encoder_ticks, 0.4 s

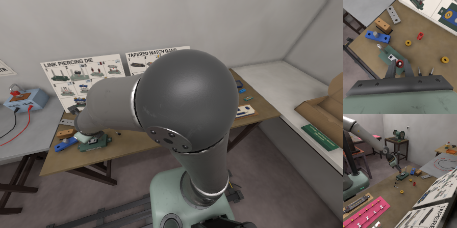R joints -71 11 -15 121 -11 14 -160, 348 432 104, 39 42 -82, 73 -69 0, 20. Torso joints 381. Base. Camera 6 133 585, 60 -14 -79, -23 -97 0
1246,2175,1876,3422,1923,2206,225,20,381,0,0,2048

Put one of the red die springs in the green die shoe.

1267,2225,1898,3452,1839,2128,317,0,380,0,0,2048
